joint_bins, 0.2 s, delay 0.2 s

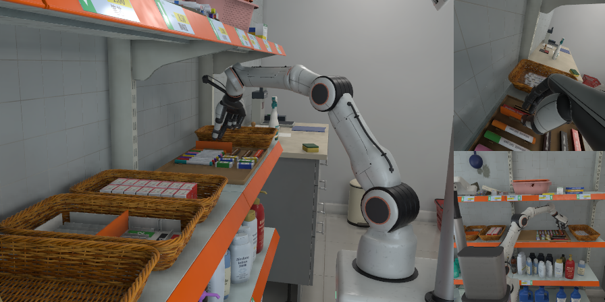R joints 37 30 60 -39 63 50, 669 -509 76, 35 0 -94, 1 -100 0, 11, tips 21 50 177, 34 82 178, 9 83 178, -14 57 93, -30 55 84. Torso joints 404. Base. Camera 224 1214 357, 22 -96 -19, -97 -23 1

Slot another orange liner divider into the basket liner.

127 129 128 128 127 129 21 128 128 128 128 128 128 128 128 128 128 128 128 128 128 128 128 128 128 128
